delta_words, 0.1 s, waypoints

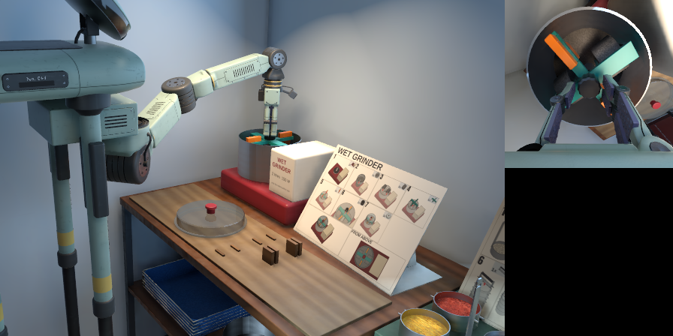R 82 471 1799, 0 100 -1, -5 -1 -100, 46. Base. Camera 1479, 1 33 95, 100 -4 0

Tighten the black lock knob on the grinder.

R near 1 ccw 27 B499500500
